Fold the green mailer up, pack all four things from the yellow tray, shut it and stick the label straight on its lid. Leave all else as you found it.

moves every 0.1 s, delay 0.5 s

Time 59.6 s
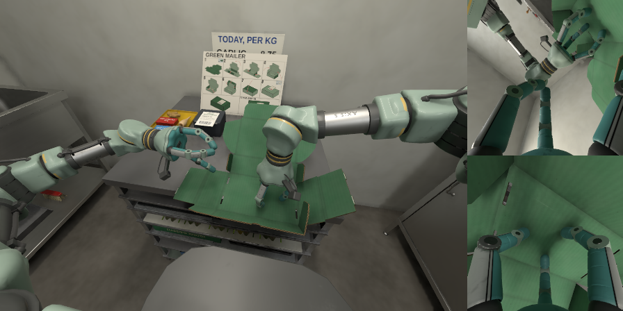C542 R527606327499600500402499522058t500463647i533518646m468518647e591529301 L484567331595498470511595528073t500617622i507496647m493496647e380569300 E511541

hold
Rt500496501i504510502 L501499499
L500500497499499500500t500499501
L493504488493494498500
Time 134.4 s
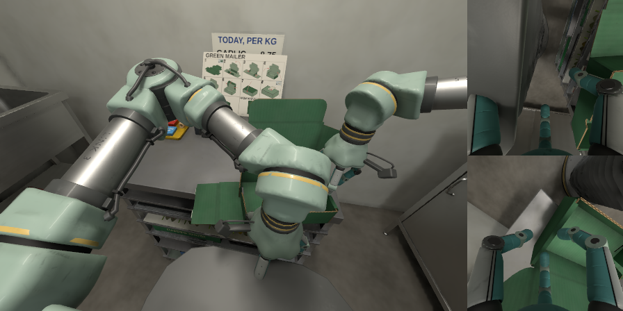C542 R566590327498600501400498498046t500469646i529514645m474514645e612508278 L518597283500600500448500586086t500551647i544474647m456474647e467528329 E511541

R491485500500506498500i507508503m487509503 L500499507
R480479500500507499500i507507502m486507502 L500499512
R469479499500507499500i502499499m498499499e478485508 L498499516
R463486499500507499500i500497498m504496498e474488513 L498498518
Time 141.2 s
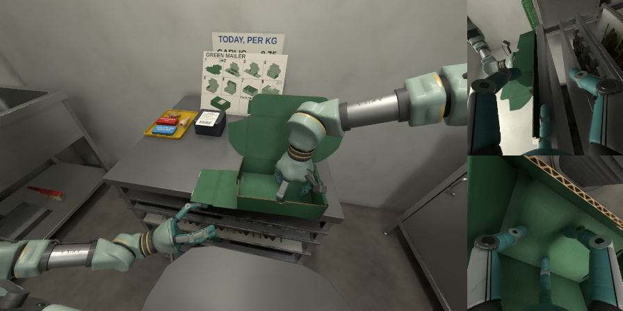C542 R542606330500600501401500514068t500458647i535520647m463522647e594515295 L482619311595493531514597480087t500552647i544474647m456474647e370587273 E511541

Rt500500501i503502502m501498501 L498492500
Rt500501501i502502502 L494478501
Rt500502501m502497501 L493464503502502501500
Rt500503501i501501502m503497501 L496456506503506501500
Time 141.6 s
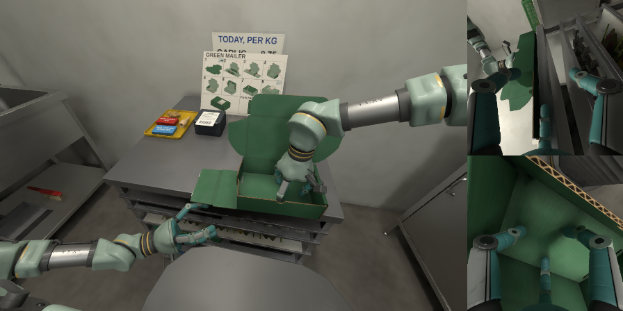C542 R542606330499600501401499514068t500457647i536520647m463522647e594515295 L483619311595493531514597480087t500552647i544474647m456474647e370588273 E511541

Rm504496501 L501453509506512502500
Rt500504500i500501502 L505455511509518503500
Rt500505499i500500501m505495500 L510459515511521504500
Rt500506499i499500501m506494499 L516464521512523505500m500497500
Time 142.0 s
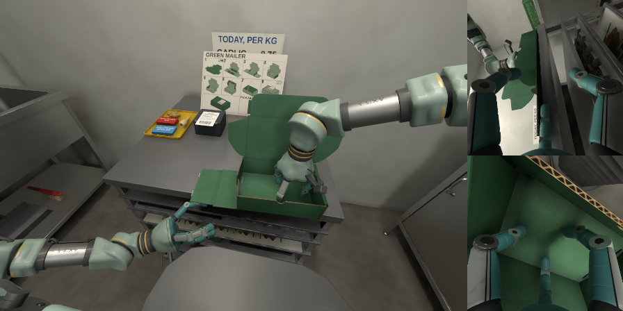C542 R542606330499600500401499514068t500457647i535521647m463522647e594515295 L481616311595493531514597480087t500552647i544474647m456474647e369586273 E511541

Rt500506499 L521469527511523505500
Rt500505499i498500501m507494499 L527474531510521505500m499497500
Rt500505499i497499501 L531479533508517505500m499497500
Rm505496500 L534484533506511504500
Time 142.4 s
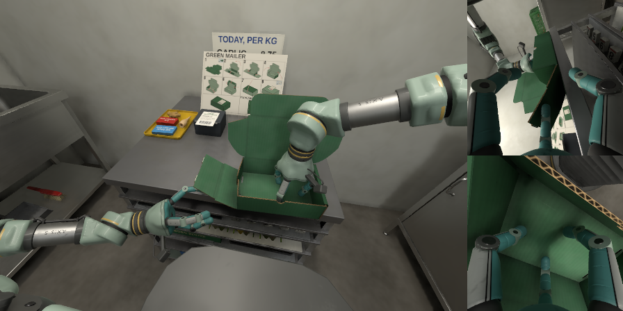C542 R542606331499600501401499514068t500458648i535521647m464522648e594515295 L481602314598493518509599486086t500552647i544474647m456476647e367576276 E511541

Ri496498501 L536487533
Rt500504500 L537491533
Ri495498501 L533493527501501504500m498499501
Rt500503500i495497501m504498500 L526495517502500510500m498500501
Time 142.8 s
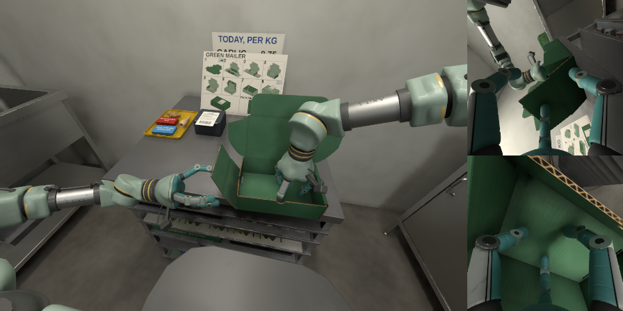C542 R542606330499600500401499514063t500461647i536521647m467518646e594515295 L488592321600497493503600496086t500552647i544474647m456474646e372572288 E511541

Ri494497501 L519496507503500516500m499501500
Ri494497501m503499500 L515495501503500520500
Rt500502500i494497501 L515496499503500521500m500502500e512449518
L515497498503500521500t500499500
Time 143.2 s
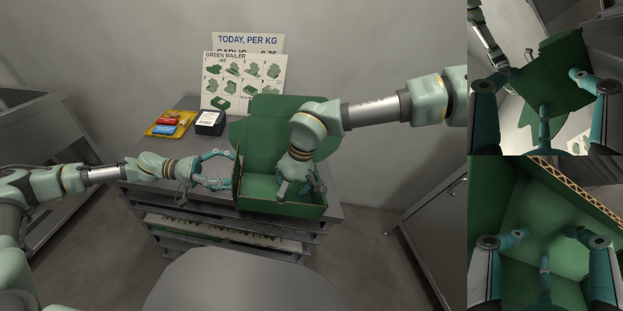C542 R542606330499600500401499514061t500463646i536521647m467518646e594515295 L499589332599500485500600500087t500552647i545474647m456473646e382572302 E511541

Rt500501500i494497501m504501500 L514499498504500521500
L513500498504500521500t500499499
Ri493497500m503502500 L513501497504500522500m498500500
Rt500500501i493497501 L513502497503500522500t500499500
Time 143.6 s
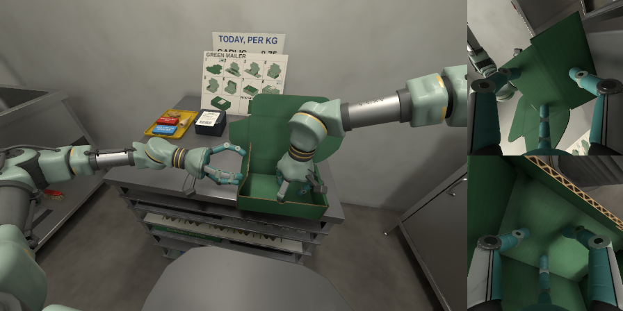C542 R542606330499600500401499514059t500464646i535519647m467516646e595515295 L504588334597517485483598503088t500552647i545474647m456473646e388564309 E511541

Rt500499501i493497501m502502501 L511502498503500519500
Ri493496501
Rt500498500i493496500m501502501 Lt500498500
Rt500497500i493496500 Lm499499500
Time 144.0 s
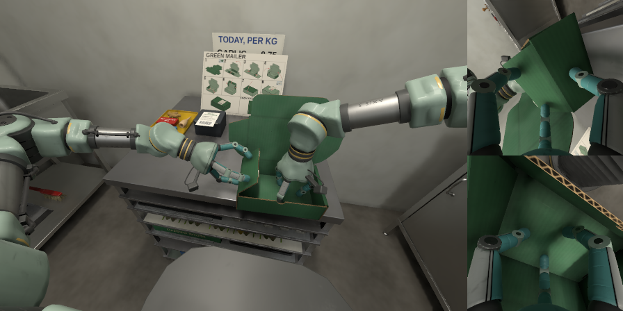C542 R542607330499600500401499514059t500464646i534520647m468517646e595516295 L507589334591540487461592506087t500552646i545474647m456475647e392547314 E511541

Rm500502501
Ri493496500m499503501 Lm500499500
Rt500498501 L503501499500500501500i497503499m504502500
Rt500498501i493496500m498503501 L505503498501500508500t500500501i496503500
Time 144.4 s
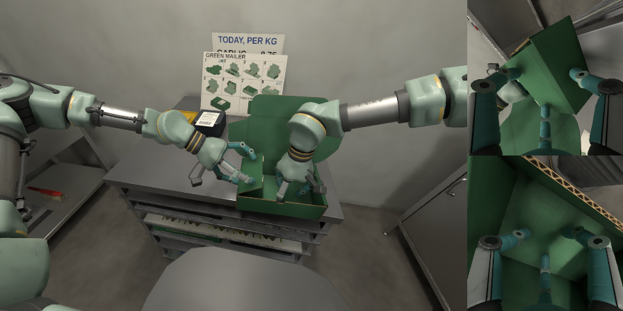C542 R542607330499600499401499514058t500464647i534520647m469518646e594516295 L509590334582557488444582509088t500552646i545474647m455475646e401530317 E511541

L508506498502500517500
Rm497503501 L510507497503500524500i496503500m504503500
L511509497504500527500i496503500m504503500
Rt500497501m496503502 L508509498504500527500i496503500m504503500
L506510498504500527500i496502500m504502500
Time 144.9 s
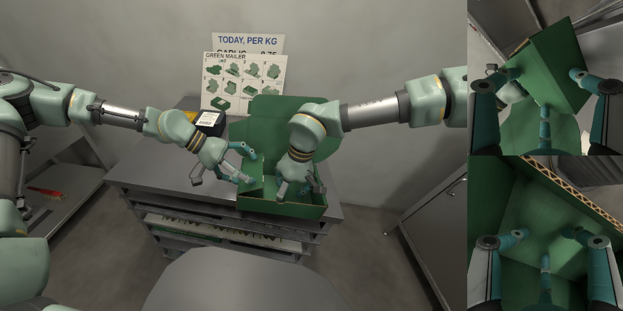C542 R541607330499600500401499514058t500463646i533519647m470518646e594516295 L510590334581557488443582509088t500552646i545474647m455474646e402528318 E511541

Rm495503502 L504510499504500527500i496502500m504502500e567460490
Ri493495500 L504509499504500527500i496502500m504502500e563470490
Rm494503502 L502509499504500526500i496503500m504503500e558480492
L501508500504500526500i496503500m504503500e554487493
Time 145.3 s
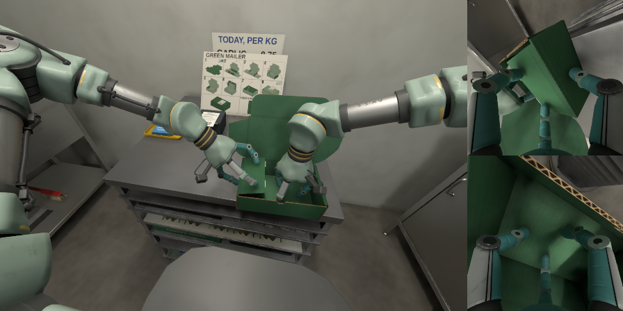C542 R541607330499600500401499514058t500463646i533520647m469519646e594516295 L511592334567573490428568511082t500552647i541476646m458476646e416512318 E511541

Rt500496502m493504502 L500508500504500526500i496503500m504503500e550493495
L500508500504500525500i496503500m504503500e546499497
Rm492504502 L499509500503500519500i496503500m504503500e532504501
Rt500495501 L498509500502500512500i496503500m504503500e518507504
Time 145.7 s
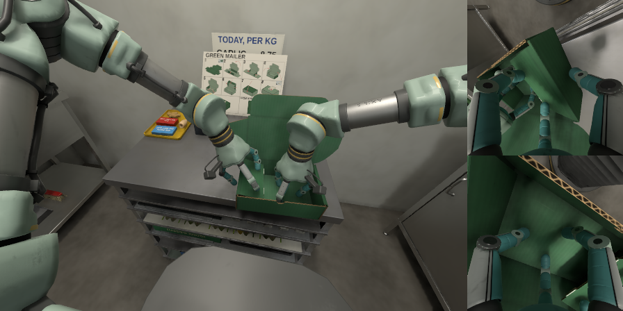C542 R541607330499600500401499514058t500463646i533520647m469519646e594516295 L512595333543590493411544514077t500552647i538478647m462478647e437498315 E511541

L497509500i496503500m504503500e506509506
L498508500501500503500i496503500m504503500e501509507
Rt500495501i493494500m493502502 L498509500501500504500i496503500m504503500e503509507
Rt500495501 L499509500501500505500i496503500m504503500e507509506
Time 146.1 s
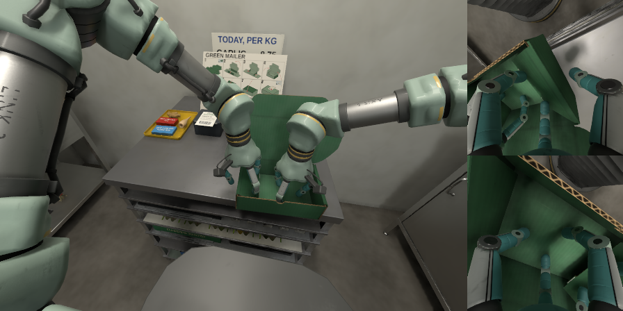C542 R541606330499600500401499514058t500463647i533520647m469519646e593515295 L511598334516599497402516515073t500552647i535479647m465479647e453494313 E511541

Ri493494499 L500510500501500506500i496503500m504503500e510509505
Ri493495499m494502501 L500510500501500506500i496503500m505503500e510510505
L500508500500500505500i496503500m505503500e508509505
Rm496501501 L499505500500500504500i496503500m505503500e505508505
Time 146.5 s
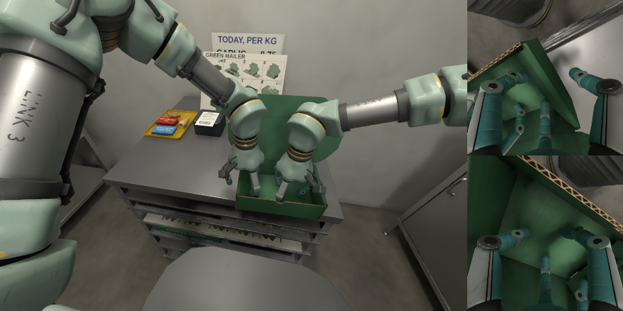C542 R541606330499600500401499514060t500463647i533519647m467520647e593515295 L510601334506600499401506515068t500552647i532481647m468481647e457496314 E511541

Ri499500500m497500501 L499503501500500504500i495503500m505504500e502507505
Ri501501501m498499502 L498503500i495504500m505504500e501507505
Rt500494501i502502501 Li495504499m505504499e501506504
Ri504502501m499498502 Li495505499m505505499
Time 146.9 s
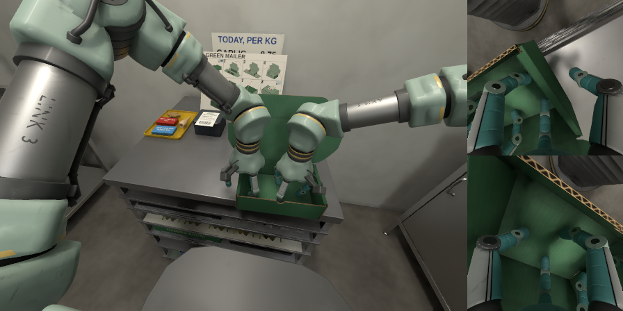C542 R541606330499600501401499514058t500463646i529516646m465521647e593515295 L509604334500600501401500515061t500552647i528483647m473484647e460499316 E511541

Rt500494501i504503501m499498502 L497501501500499498500i495505499m506506499e490505505
Ri505504502m499497502 L496500501500500494500e480507507
Rt500495502i506504502m499497502 L495500501499500492500i495506499m506506499e473508508
Ri506504502m499496502 L495499500499500490500i495506499m506506499
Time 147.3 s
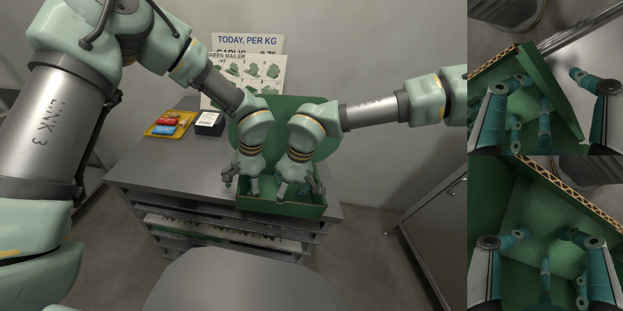C542 R541607330500600501401500514057t500464646i527515646m464521646e593515295 L509605334496600501401496515056t500552647i524484647m477485647e461501317 E511541

Rt500498502i507505502m499495502 L495499500498500490500i495506499m507506498
Ri507506502m499495501 L496499500498500490500i494506499m507507498
Rt500499501i507506502m499494501 L495499500498500490500i494506499m508507498
Rt500499500i507505501 L495499501499500490500i493506498
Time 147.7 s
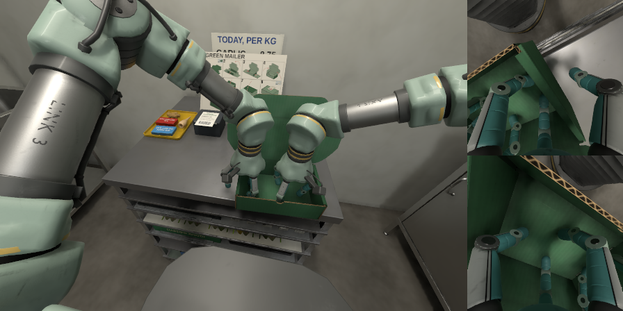C542 R541607330499600502401499514059t500461646i529516646m466522647e593515295 L509605334498600501401498515053t500552647i522485648m479486648e458502318 E511541

Rt500500501 L495499501499499489500i493507498m508508498
Rt500501500i507505501m499493500 L495499501498499490500i492507498m508508498
Li493507498m509509497
Rt500501500i506504502m500492500 L496501500499500496500i492508498m509509497
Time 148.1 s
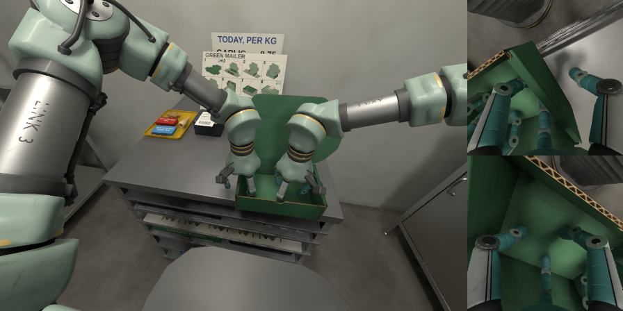C542 R541606330500600502401500514061t500460647i531517646m466522647e593515295 L509605334509600499402509515050t500552647i519486648m482486649e449504320 E511541

Rt500501500 Li492509498m509510497
Li492509498m509510497
Rt500501500 Li490509497m506508497
Rm501497500 Lt500500499i490510496m505508496
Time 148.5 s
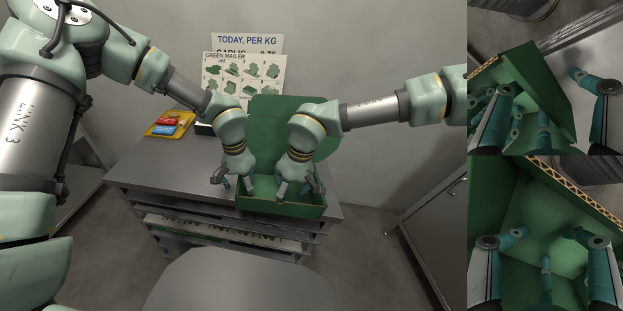C542 R541606330500600502401500514063t500460647i533519646m466521647e593515295 L508605334520598498403520515046t500552647i516487649m485487650e441506321 E511541

Ri505502502m501498500 Lt500494499i487512492m514513491
Rt500502501m501499501 Lt500479497i473520479m529521479
Ri505502503 Lt500468493i462526464m539527464
Ri505501503m502499501 Lt500470491i465526462m537527461
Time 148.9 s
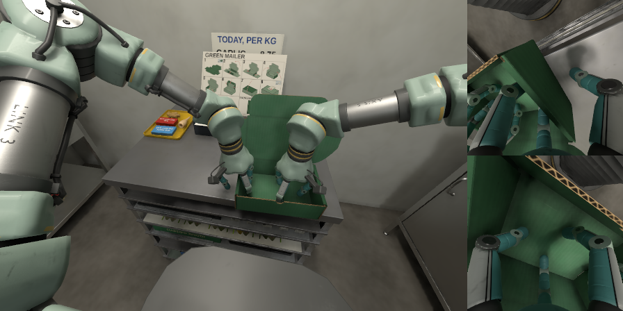C542 R541606330500600501401499514061t500461647i533520646m466517647e593515295 L508604334523597497404523515043t500552647i514488650m487488650e438507321 E511541

Lt500477491i463523464m538524462
Rt500498500i504498502m500500501 Li461522464m540522463
Rt500497500i503498502 Lt500480492
Ri503497502m499501501 Lt500480491i460516464m539516463
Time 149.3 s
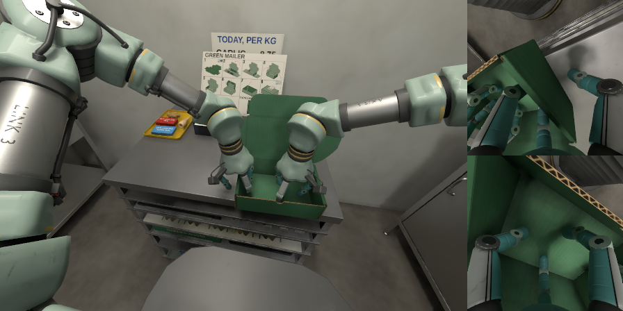C542 R541606330499600501401499514061t500462646i534521646m466517646e593515295 L508604334524597497404524515029t500545646i507491647m493491647e438507322 E511541

Rt500497501m499502501 Lt500480491i460514463m539514462
Ri502497502m499503501 L498500500499500498500i460514462
Rt500497501m499504501 L498498500499500495500t500480491
Rt500496501i502496502 L498498500499500492500m540514461
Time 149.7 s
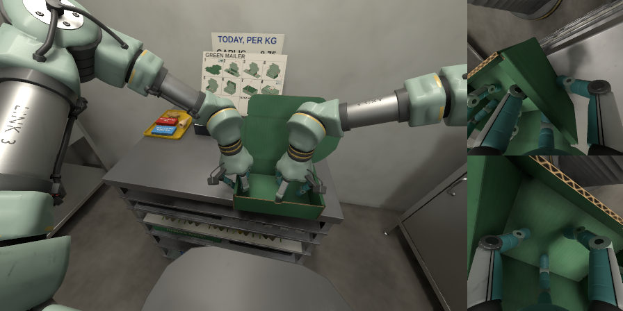C542 R541606330499600500401499515059t500464647i534522647m468516647e593515295 L508605334524597497404524514011t500528643i505504644m496504645e438507321 E511541

Rm498505500 L498497500499500491500
Ri501495501m498506500 L498497500499500491500
L498497500499500491500
Rt500495501i501495501m498504501 L498497500499500493500i460515461
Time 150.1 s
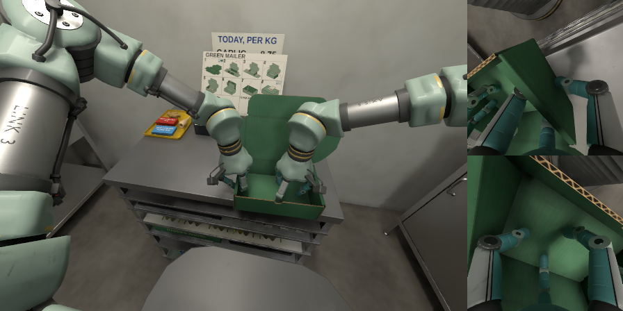C542 R541606330499600500401499515059t500464647i534521647m468516647e594515295 L508605334524597497404524514012t500526643i505506646m496506646e438507322 E511541

Ri500494501
L499497500500500496500
Ri500493501m498503501
hold
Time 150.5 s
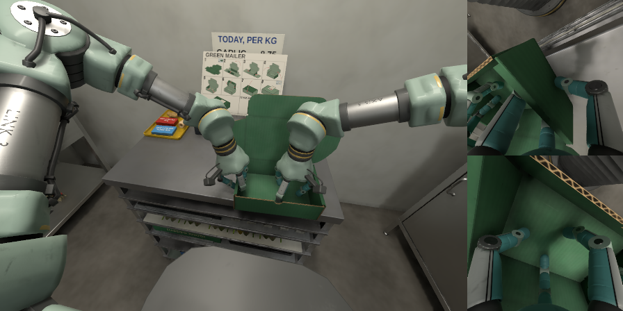C542 R541606330499600500401499515060t500463647i534521647m468518646e594515295 L507604334532595496407533514010t500525643i505506646m496506646e432510322 E511541

Rt500494501i499493501
Ri499492501
hold
L499497500500500498500t500483492i462514464m538514464
Ri498492501m497504502 L500498500500499502500t500486494i464512469m535512469
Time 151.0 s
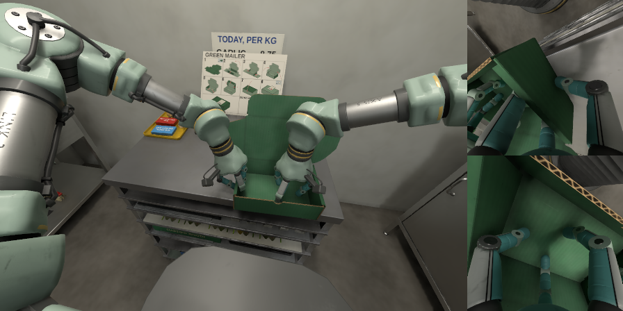C542 R541606330499600500401499515060t500463646i534521647m468519646e593515295 L507604334536593495408536514011t500526643i505506646m496506646e429511322 E511541

Ri498491501 L501499499501499507500t500488496i466511473m533511473
L502500499501499510500t500490496i468510475m532510475
L503502499502499512500t500491497i469510476m531510476
Ri498492500m498503501 L504503499502499514500i470509477m531509477
L504503499502499515500i470509478m530509478
Rt500497501 L505504498502499516500t500492497i471509478
Rt500498501i497491500 L504504498502499514500
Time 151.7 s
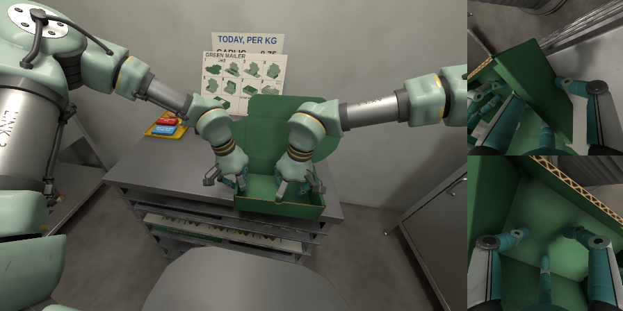C542 R541606330499600500401499515061t500462646i534520647m467519646e594515295 L507604334532595496406532514011t500526643i505506646m495506646e432510322 E511541

L504503498501500510500i471508479m529508479
hold
Rm499502501 L502502499500500502500
Rt500498501i498495500
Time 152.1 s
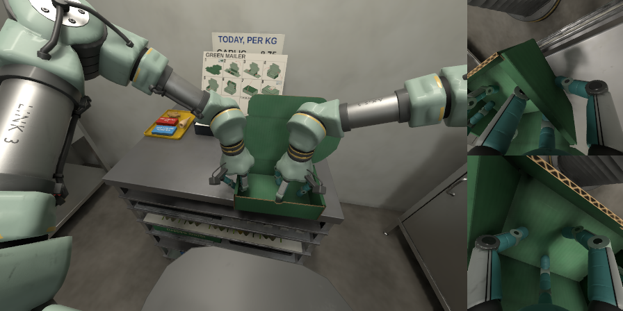C542 R541606330499600500401499515062t500461647i534520647m467519647e594515295 L508605334518598498403518514011t500526643i505506646m495506647e443506321 E511541

Ri498497500m499501501
Ri499498500 Lt500492497i475509482m525509482
Ri499499500 Lt500497499i487503493m513503493
Ri499500500m499500501 Lt500501500i500499500m500499500
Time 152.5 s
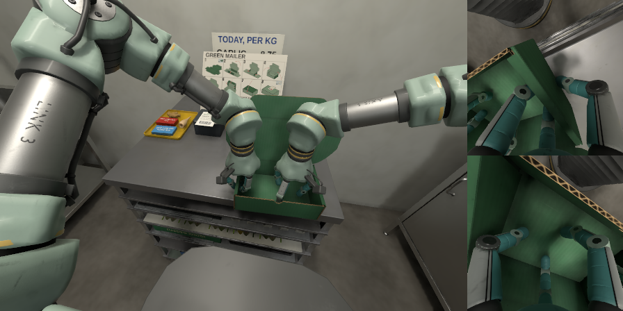C542 R541606330499600500401499515060t500462647i533516647m467520647e593515295 L508606334505600500401505513013t500527644i505506646m495506646e452504320 E511541

Ri499500501 Lt500501500i501499500m499499500
Rt500498500i499501501 L501501499t500502500i502498500m498498500
Ri499502501m500499501 Lt500503500i503498499m497498499
Rm500498501 Lt500512502i511490500m489490500
Ri499503501 Lt500515502i520485500m477482499
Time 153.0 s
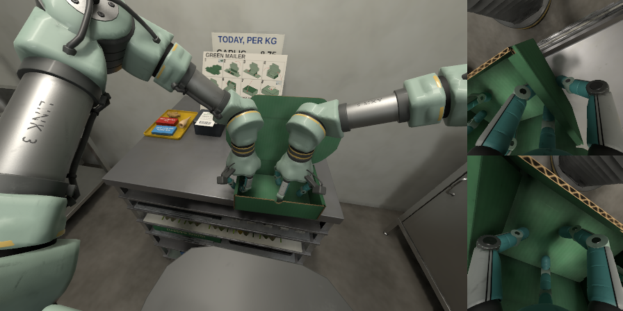C542 R541606330500600501401500514059t500462647i532515646m466521647e593515295 L508606334505600500401505513014t500528644i505507646m495507647e453503320 E511541

Ri500504502 Lt500511502i518483501m480481500
Rt500498501i500505502 Lt500503501i512487500m488487500
Ri500506502m501497501 Lt500497501
Lt500495501
